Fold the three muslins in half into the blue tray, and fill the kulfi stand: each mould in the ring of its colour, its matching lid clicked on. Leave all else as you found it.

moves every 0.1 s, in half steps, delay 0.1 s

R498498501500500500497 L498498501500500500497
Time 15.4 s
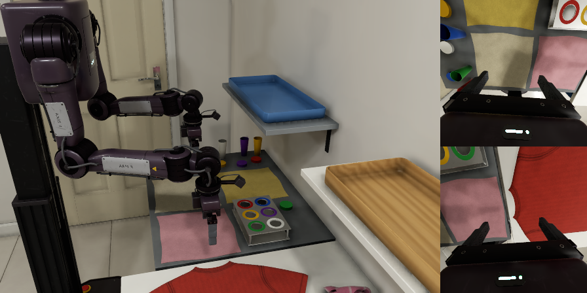C525 R491665464500600500518500402110e402611476 L475654561500600500518500402110e388611584

R497500502500496500500 L497502499500504500500
R496506505500490500493 L499508494500510500493
R495512508500484500500 L497516488500516500500
R494514509500478500487 L497520483499522498487
R493516511500472500500 L496524482499526498500
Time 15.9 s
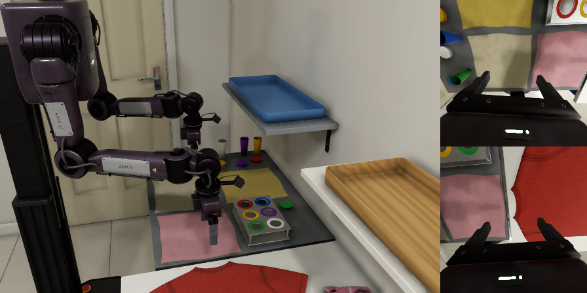C525 R491667466500600500527500404097e401611476 L475656559499600500509500400097e388611584

R493518511500470500495 L497526480500528500495
R493520511499468498500 L496528479500530500500
R493520511499468498495 L497528480500532500495
R493518511500468500500 L496528482500530500500
R493518511500470500494 L496526482500530500494
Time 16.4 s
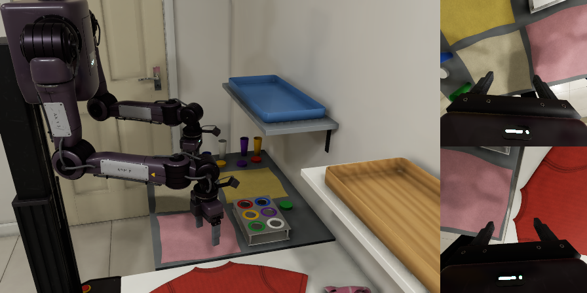C525 R490672468500600500554500416087e400611474 L475664553499600500481500402087e389610582

R494518513500470500500 L497526480499530498500
R493518511502468499496 L497526480499530498496
R493518511502468499500 L496526482500530500500
R493518511500468500494 L496524482500530500494
R493518511500468500500 L497524480500530500500
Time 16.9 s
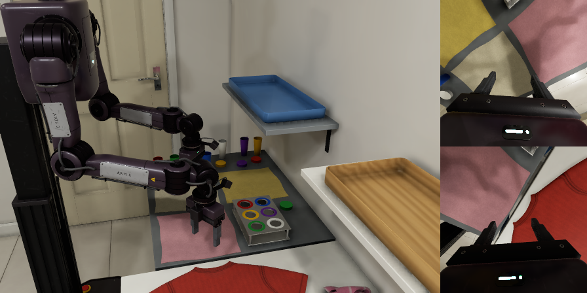C525 R488678471500600500576500436071e400611473 L474672548500600500453500412071e390610581

R493518511500470500495 L497524480500530500495
R493518511500470500500 L497526480499530498500
R494518509500468500495 L496526482497530499495
R493516511500468500500 L497526483498530501500
R493516511500468500495 L498524482500530500495
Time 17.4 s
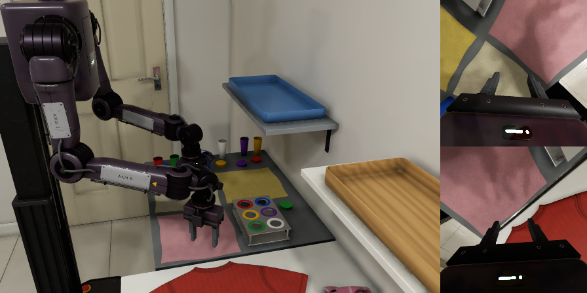C525 R487683474500600500592500461061e401611469 L474679542500600500430500429061e394609581

R495518510500468500500 L496526482500530500500
R493518511500470500495 L496526482500530500495
R493518511500470500500 L497526480499530498500
R494520513502468499494 L497526480499530498494
R494518513501468497500 L496528482500530500500
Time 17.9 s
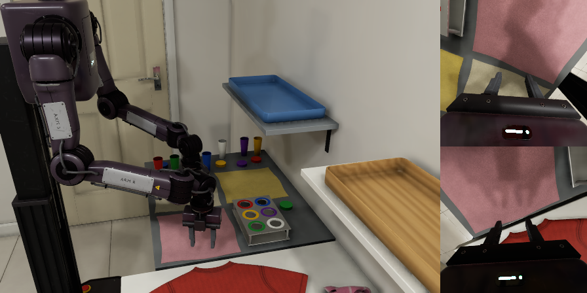C525 R486689477499600500600501490045e402611464 L474687536500600500412500452045e399608581

R491518512499470498496 L497528480500530500496
R493518511500472500500 L497524480500528500500
R495516510500476500500 L497520483499524498500
R497508507500484500500 L496514490499514498500e522490498
Le523490503
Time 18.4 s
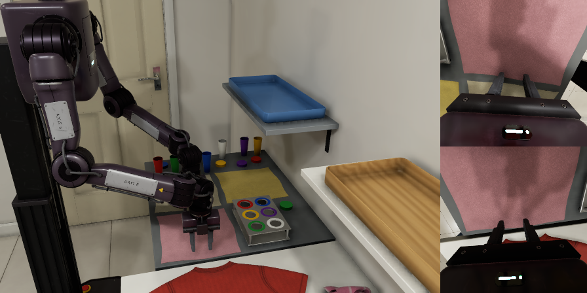C525 R485694479500600500599500516041e405609460 L474694531500600500403500475041e405606579

hold
R497500502500498500500 L498500501498502501500e517494501
R497502502500494500500 L498504497498506501500
R497502502 L499504498500506500500
hold
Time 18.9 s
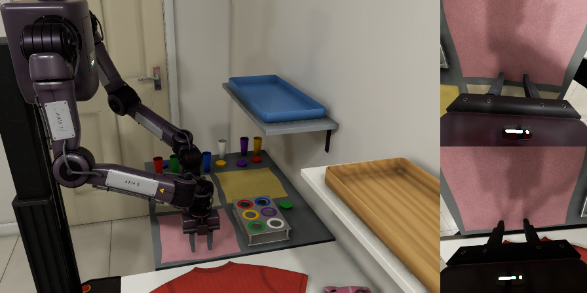C525 R484695480500600500598500521041e406609459 L474695530500600500402500479041e409604580

hold
hold
L497498502
hold
R498496504 L495496503
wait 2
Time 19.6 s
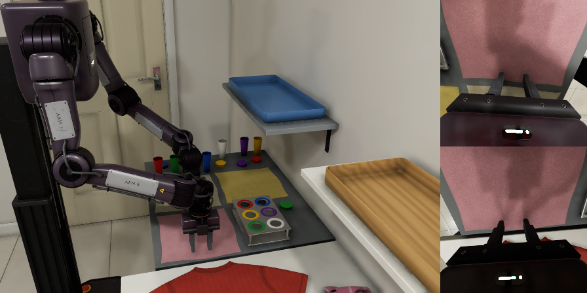C525 R484695480500600500598500520041e406609459 L474695530500600500402500479041e409604580

hold
R497502499 L498502501
R497506499 L498506501
R498508501 L497508499
R498510501 L496510500
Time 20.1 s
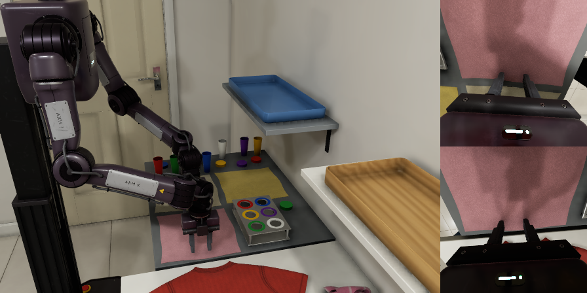C525 R484696480500600500598500520041e406609459 L473696530500600500402500479041e409604580

R496510500 L497510502
R496508500 L498510501
R498508501 L498508501
L497504502
R498502501 L497502502500500500497
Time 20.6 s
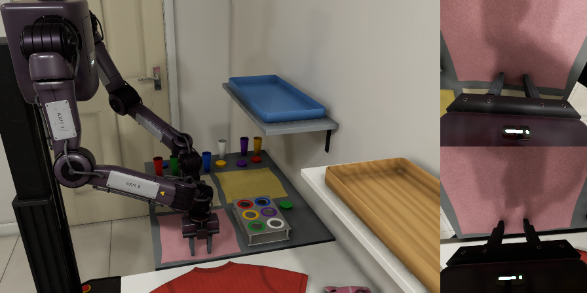C525 R484699480500600500598500520041e407609458 L473699530500600500402500479041e410603579

R498502501500498500497
hold
L497502502500500500509
hold
hold
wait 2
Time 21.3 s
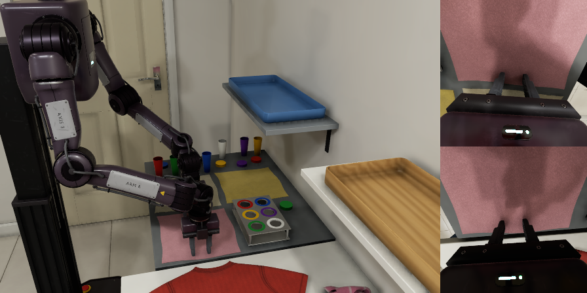C525 R484699480500600500598500521038e407609458 L473699530500600500402500479039e410603579

hold
hold
R498502501500500500495 L497502502500500500493
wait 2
L497502502500500500504
hold
R497500502500500500497
L497502502500500500497
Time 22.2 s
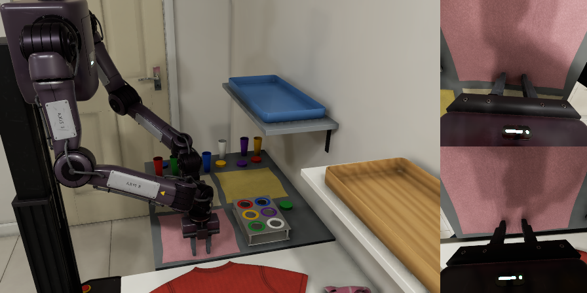C525 R484699480500600500598500521031e407609458 L473699530500600500402500479034e410603579

hold
hold
hold
R497502502500500500496 L497502502500500500496
hold
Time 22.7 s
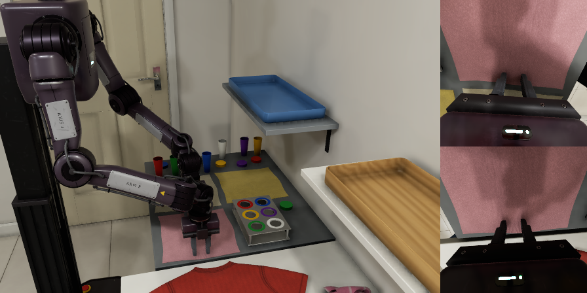C525 R484699480500600500598500521027e407609458 L473699530500600500402500479028e410603579

hold
hold
R496500500500500500494 L497502502500500500493
hold
hold
hold
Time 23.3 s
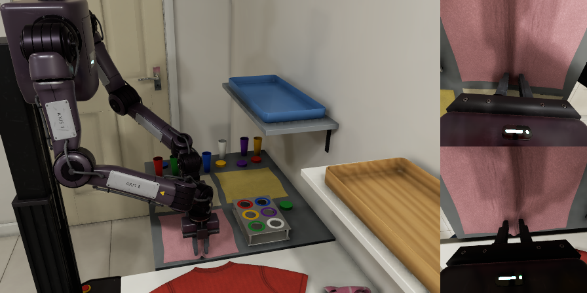C525 R484699480500600500598500521021e407609458 L473699530500600500402500479021e410603579

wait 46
R498502501500500500494 L497502502500500500494
hold
R497500502500500500493
R498502501500500500504
R498502501
hold
R498502501500500500494 L498502504500500500494
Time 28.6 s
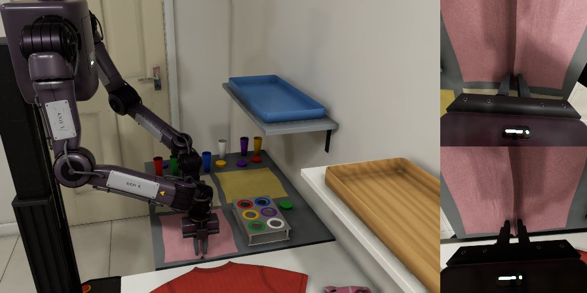C525 R484699480500600500598500521015e407609458 L473699530500600500402500479015e410603579

hold
L495502503501500502497
hold
L497502502500500500506
hold
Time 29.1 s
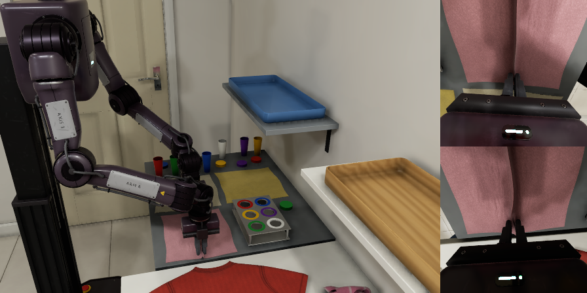C525 R484699480500600500598500521008e407609458 L473699530500600500402500479003e411603579

hold
hold
R496502500500500500495 L497502502500500500495
hold
hold
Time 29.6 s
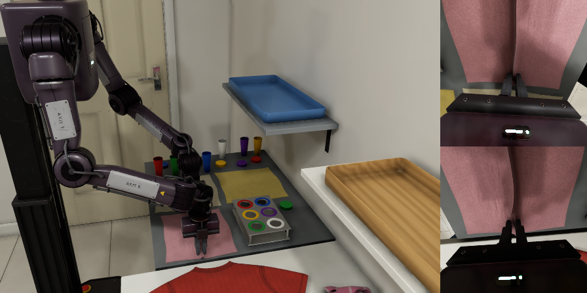C525 R484699480500600501598500521008e407609458 L473699530500600500402500479007e410603579

hold
hold
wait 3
Le512494500
Le525486503
Le534482505
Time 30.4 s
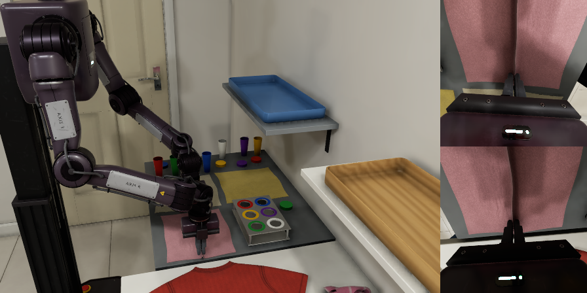C525 R484699480500600501598500521002e407609458 L473699530500600500402500479003e411603579

Le537480503
Le538478500
Le537476499
Le535474495
Le534474494
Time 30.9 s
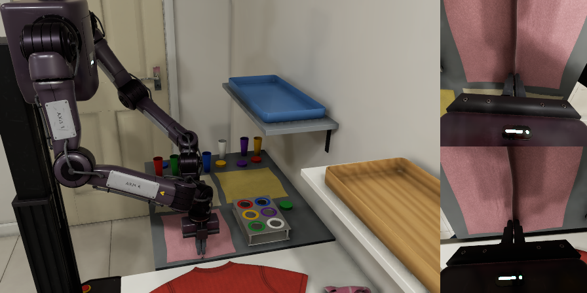C525 R484699480500600501598500521002e407609458 L473699530500600500402500479003e420598580

Le531474490
Le530474488
Le528474485
Le526474484
Le523476484
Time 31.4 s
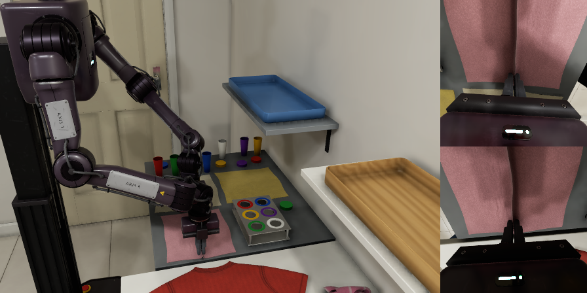C525 R484699480500600501598500521002e407609458 L473699530500600500402500479003e428591579

L498502504e520478483
Le517478482
Re500502507 Le514480484
R498502501e491506520
Re484508531
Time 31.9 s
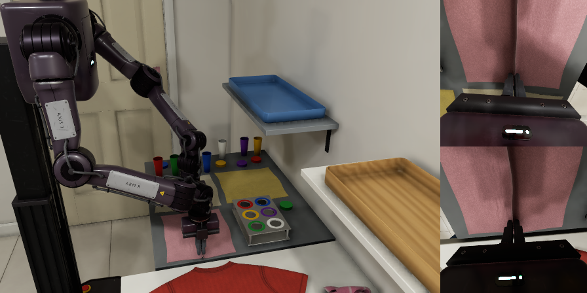C525 R484699480500600501598500521002e406609459 L473699530500600500402500479003e433585576

Re481508535
Re483506534
Re487504532
R497498499e489504528 L498498504
R497486499e490502518 L498486504
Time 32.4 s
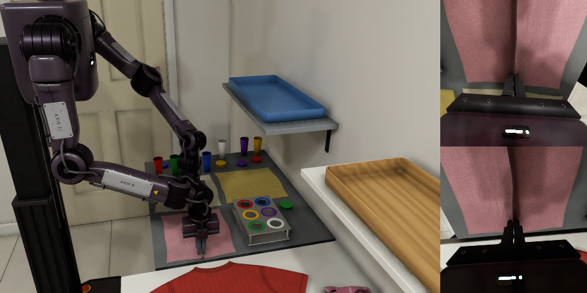C525 R484699480500600501598500521002e401611467 L473699530500600500402500479003e433585576

R497470502e489500509 L497472502
R498452501e488500507 L497454502
R496440500 L497440502
R496432500 L495432503
R498428501 L497428502
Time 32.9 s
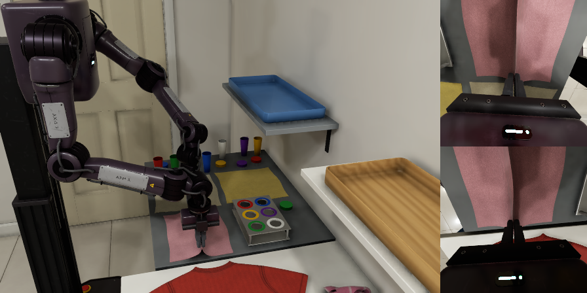C525 R484689480500600501598500521002e397611471 L473690530500600500402500479003e436582584

R498428501 L498428501e522468524
R498428501 L497428502e523464519
R498428501 L497428502
R499428503 L498430504
R498430513501500497500 L498432513501500497500e515468524
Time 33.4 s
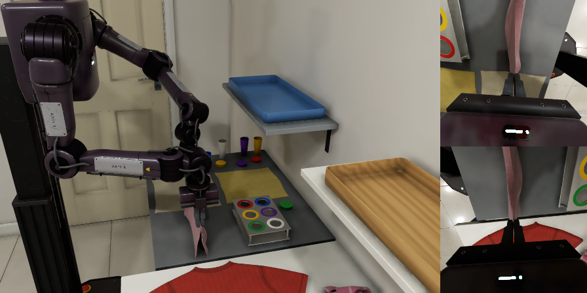C525 R484670480500600501598500521002e394611476 L473670530501600500402501479003e441574592

R500432523500500493500 L500432523501500495500e520452532
R501438537501500490500 L501438537502500492500e521440541
R502444546502500487500 L500444547503500489500e517436546
R502450553503500486500 L501448551504500488500e512432547
R501454556503500486500 L499452557503500486500e506434548
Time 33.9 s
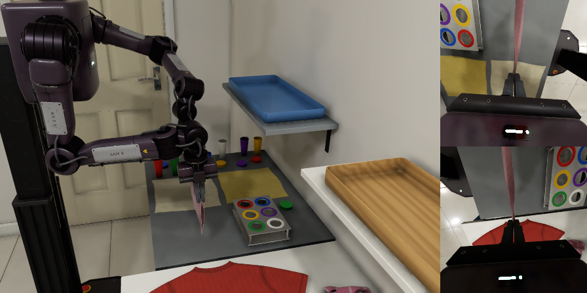C525 R485652487507600502598492521002e392611480 L474652537507600501402507479003e446561603

R501458558503500486500 L500458561503500486500e496448554
R500462561502500487500 L499462564503500489500
R500466566503500489500 L499466564503500489500
R500468566504500488500 L500470566503500486500
R499472567503500486500 L500474568504500488500
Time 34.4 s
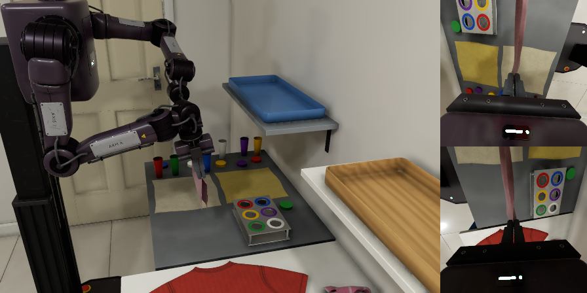C525 R485641503519598504596480520002e391611477 L474641554519598504404519479003e444548618

R499478567503500489500 L497478568503500489500
R498486558502500492500 L495484557502500492500
R498490546502500492500 L498490546502500492500
R497494530 L498494532
R497496518502498496500 L498496520502500496500
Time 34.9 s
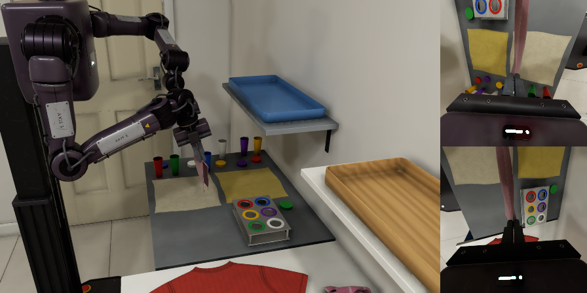C525 R485636520529596506594471520002e397611471 L474636571529596506406529480003e435544633

R498498508 L498498508
hold
hold
hold
hold
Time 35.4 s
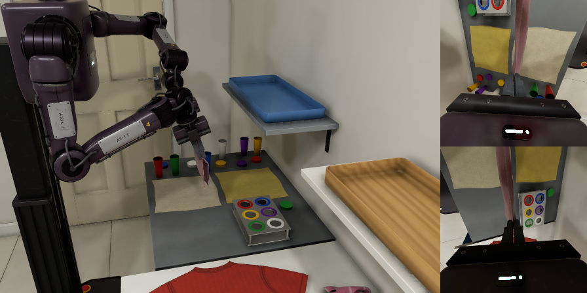C525 R485636523530595507593469520002e398611470 L474636573530595507407531480003e433544635

R498500497 L499500498
hold
hold
hold
hold
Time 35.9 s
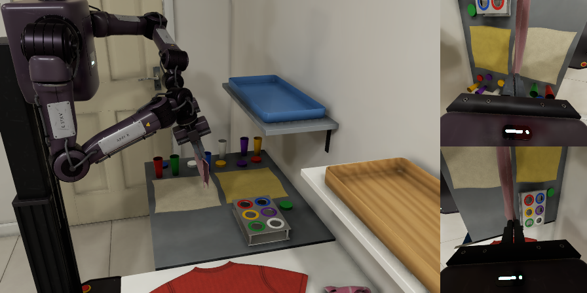C525 R485636522530595507593469520002e398611470 L474636573530595506407531480003e433544635

hold
hold
hold
hold
hold
B501501500
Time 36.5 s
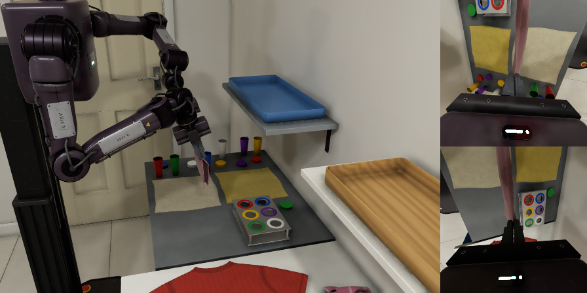C525 R485636522530595507593469520002e398611470 L474636573530595506407531480003e433544635

B508506500
B519514500
L502502503 B529523500
B536529500
B538530500
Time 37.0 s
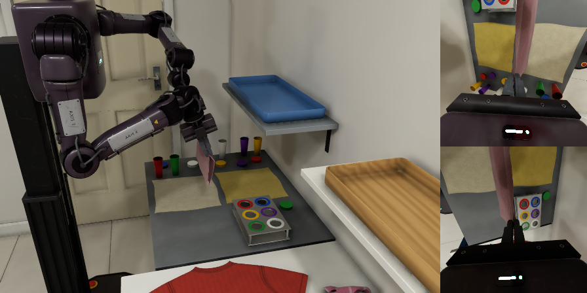C525 R492636530530595508593469520002e404611477 L482636580530595507407531480003e440544641

B534526501
B524519501
B512510500
hold
hold
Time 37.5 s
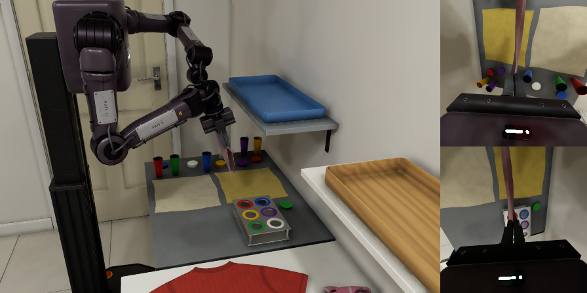C525 R505636545530595507593469520002e416611491 L494637596530595506407530480003e453544656

hold
hold
hold
hold
hold
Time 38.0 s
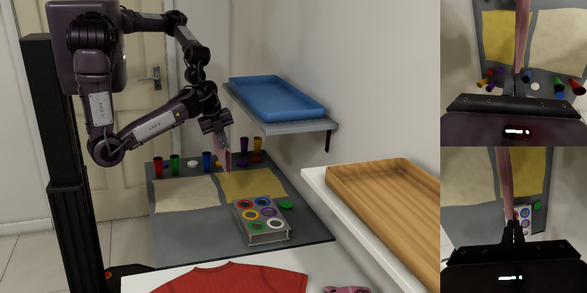C525 R504636544530595507593469520002e417611491 L493636594530595507407531480003e452544656

hold
hold
hold
hold
hold
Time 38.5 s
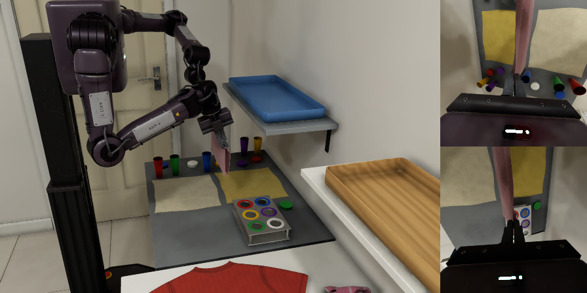C525 R504636543530595507593469520002e417611491 L493636594530595507407531480003e452544656

hold
hold
hold
hold
hold
